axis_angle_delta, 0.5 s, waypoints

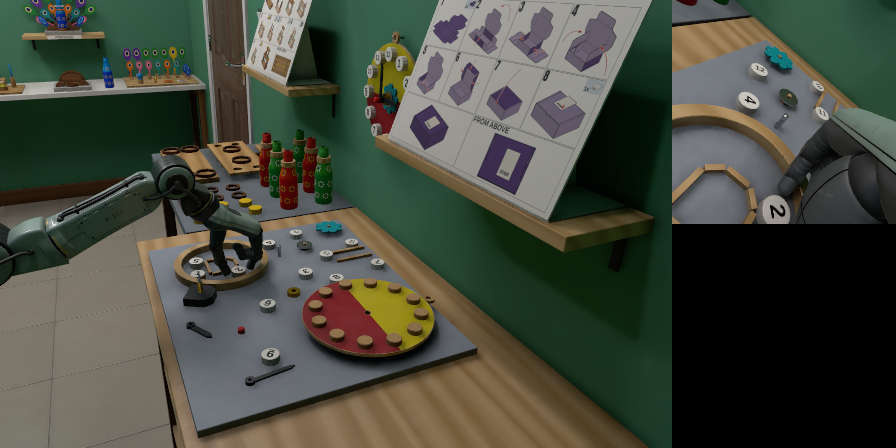R 478 -239 40, 0 1 -100, 87 -50 0, 21, tips 20 28 149, 20 84 150, 8 52 90, -13 48 80. Base. Camera -303 -932 610, 79 45 -42, 51 -86 2

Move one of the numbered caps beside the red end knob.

position: 0.0 0.0 -0.4; rotation: -0.47 -0.87 -0.16 0.1; gripper: 1.1; thumb: 0.0 0.7 -0.1; index: 0.0 -0.8 -0.1; middle: 0.0 0.0 -0.1; ring: 0.0 0.0 0.0
